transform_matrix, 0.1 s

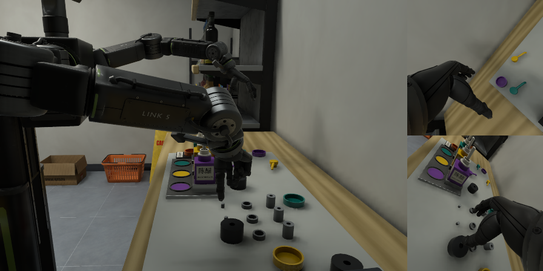R 447 -403 965, 1 1 -100, 59 81 2, 59, tips 13 4 104, 20 75 105, 5 75 105, -8 34 56, -18 33 50. L 662 129 1092, 1 0 -100, -92 40 0, 81, tips 13 10 103, 18 -89 104, 3 -90 105, -11 -90 102, -24 -88 86. Base. Camera 275 -942 1217, 21 95 -24, 98 -22 0
right matrix: -0.808 0.589 0.007 0.447 0.589 0.808 0.013 -0.403 0.002 0.015 -1.000 0.965; gripper: 0.059; thumb: 0.013 0.004 0.104; index: 0.020 0.075 0.105; middle: 0.005 0.075 0.105; ring: -0.008 0.034 0.056; little: -0.018 0.033 0.050
left matrix: -0.396 -0.918 0.006 0.662 -0.918 0.396 0.002 0.129 -0.004 -0.005 -1.000 1.092; gripper: 0.081; thumb: 0.013 0.010 0.103; index: 0.018 -0.089 0.104; middle: 0.003 -0.090 0.105; ring: -0.011 -0.090 0.102; little: -0.024 -0.088 0.086
base: 0.000 0.000 0.000

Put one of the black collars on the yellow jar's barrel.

right matrix: -0.794 0.608 0.007 0.447 0.608 0.794 0.000 -0.437 -0.006 0.004 -1.000 0.942; index: 0.020 0.074 0.105; middle: 0.005 0.074 0.105; little: -0.018 0.033 0.051
